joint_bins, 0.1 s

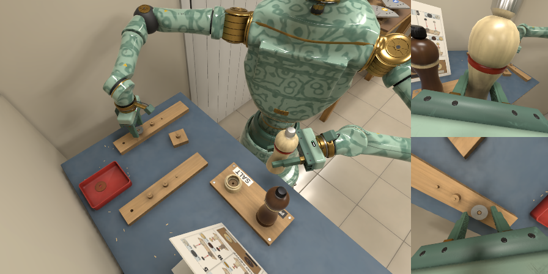R joints 120 75 -119 93 -114 95 -120, 472 -480 901, -1 1 -100, 95 31 0, 50. L joints 73 50 -76 130 38 -27 -132, 479 11 1016, 47 -86 -21, -88 -48 -1, 41. Torso joints 263. Base. Camera 863 -25 1605, -52 -24 -82, -38 92 -2

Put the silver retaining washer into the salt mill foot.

128 128 128 128 128 128 128 117 128 128 128 128 128 128 128 72 128 128 128 128
